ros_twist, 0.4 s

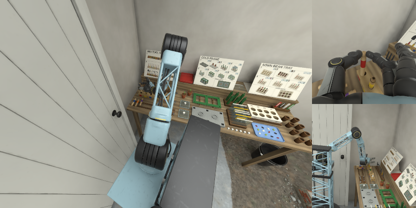R 521 -583 178, 94 -27 -19, -27 -96 -2, 7, tips 0 -16 176, 30 95 177, 0 14 178, -30 98 175. Base. Head -63 49. Camera -25 132 872, 30 -59 -75, -89 -45 0

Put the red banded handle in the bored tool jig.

twist: {linear: {x: 0.015, y: -0.013, z: 0.008}, angular: {x: -0.05, y: -0.07, z: 0.05}}
gripper: {position: 0.000}
thumb: {thumb_x: 0.000, thumb_y: 0.000, thumb_z: 0.000}
index: {index_x: 0.000, index_y: 0.000, index_z: 0.000}
middle: {middle_x: 0.000, middle_y: 0.000, middle_z: 0.000}
ring: {ring_x: 0.000, ring_y: 0.000, ring_z: 0.000}
cmd_vel: {linear: {x: 0.000, y: 0.000}, angular: {z: 0.000}}
head: {pan: 0.00, tilt: 0.00}
